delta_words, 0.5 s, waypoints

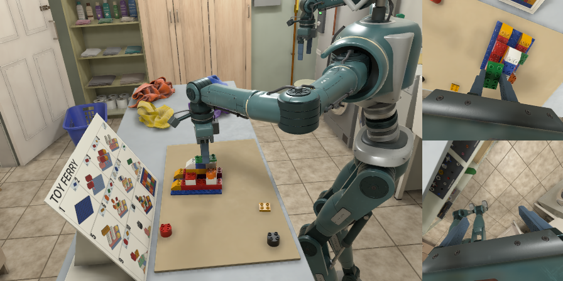R 404 395 1536, 0 100 0, 52 0 85, 110. L -46 515 872, 0 100 1, -13 -1 99, 31. Base. Camera 644, -3 47 88, 100 5 0

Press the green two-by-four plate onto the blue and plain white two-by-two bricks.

R right 0 L down 11 away 34 cw 9 close 10 B500500500
